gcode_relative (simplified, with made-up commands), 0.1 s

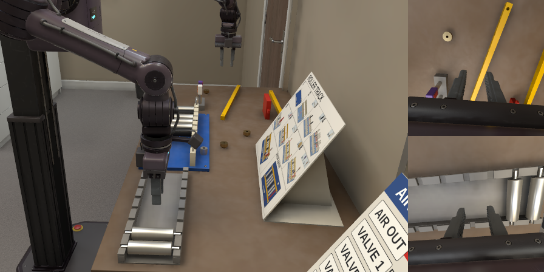R 390 -524 64, -1 1 -100, 0 -100 -1, 37. L 584 397 144, 0 0 -100, 100 0 0, 32. Base. Camera 492 -1306 573, 0 91 -42, 100 1 3

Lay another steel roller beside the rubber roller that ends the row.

T1 G91 G1 X0.0 Y-22.2 Z-1.5
